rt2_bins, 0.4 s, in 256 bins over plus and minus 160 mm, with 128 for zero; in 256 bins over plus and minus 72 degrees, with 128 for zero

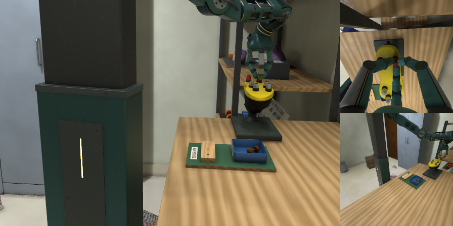R 486 -368 1013, 7 -7 -99, -35 -94 4, 10, tips 0 -15 153, 11 6 152, -11 6 152. Base. Camera -880 -432 1207, 93 28 -25, 29 -96 1

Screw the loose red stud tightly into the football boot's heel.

0 128 128 128 135 125 49 255 128 133 126 124 125 125 133 125 125 128 128 128
